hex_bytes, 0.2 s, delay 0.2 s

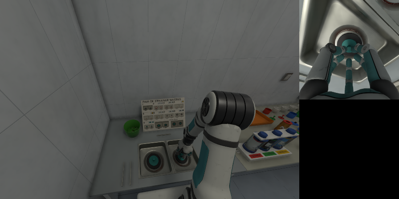R 261 793 403, 0 100 0, 23 0 97, 28, tips 0 -22 147, 21 -7 146, 13 18 147, -13 17 147, -21 -7 147. Base. Camera 1649, 0 57 82, 100 0 0

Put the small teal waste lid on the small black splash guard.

88C702607800800800A548007A38008567E17FF8368407FF7C98477FF7AA7DC7FF800800800
